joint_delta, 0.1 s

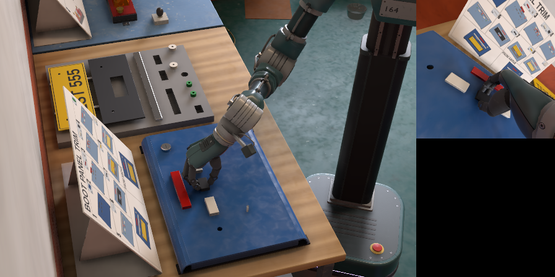R joints 11 23 5 94 -8 -84 54, 517 -407 53, 1 0 -100, 51 -86 0, 20, tips 15 28 125, 23 62 126, 7 63 125, -10 43 56, -22 42 51. Torso joints 759. Base. Camera 1623 -112 1271, -71 -18 -68, -26 97 1

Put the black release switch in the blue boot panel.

R500500500500500500500485t500506498i500497499m500498499r500500500l500500500 B500500500
